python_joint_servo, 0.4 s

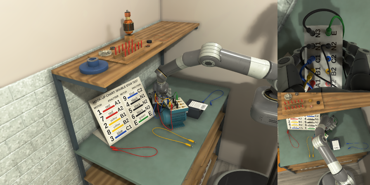R joints -27 66 -41 76 18 41 133, 785 -55 67, 25 -32 -91, -89 -46 -8, 105, tips 0 -66 175, 30 60 178, 0 62 178, -30 64 178. Torso joints 848. Base. Camera 159 1200 910, 47 -73 -49, -86 -51 -6
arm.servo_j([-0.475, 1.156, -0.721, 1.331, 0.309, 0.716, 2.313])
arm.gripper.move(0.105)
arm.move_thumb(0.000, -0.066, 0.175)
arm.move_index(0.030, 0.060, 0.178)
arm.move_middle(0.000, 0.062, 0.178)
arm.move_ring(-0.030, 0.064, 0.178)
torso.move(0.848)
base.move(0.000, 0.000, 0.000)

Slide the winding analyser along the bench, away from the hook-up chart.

arm.servo_j([-0.477, 1.254, -0.821, 1.184, 0.290, 0.901, 2.493])
arm.gripper.move(0.090)
arm.move_thumb(0.000, -0.033, 0.173)
arm.move_index(0.030, 0.043, 0.178)
arm.move_middle(0.000, 0.044, 0.178)
arm.move_ring(-0.030, 0.046, 0.178)
